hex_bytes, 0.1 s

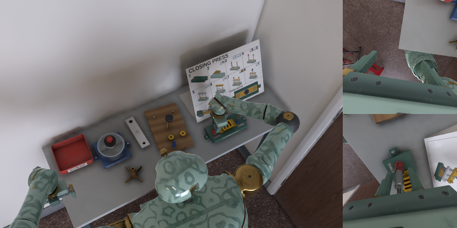R 262 1480 863, 5 100 2, -33 0 95, 40. L -381 1328 436, 0 100 0, 91 0 42, 110. Base. Camera 1559, 3 85 53, 100 -3 0

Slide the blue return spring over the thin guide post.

8078066CE800800800A2B800800800800800800000800800800
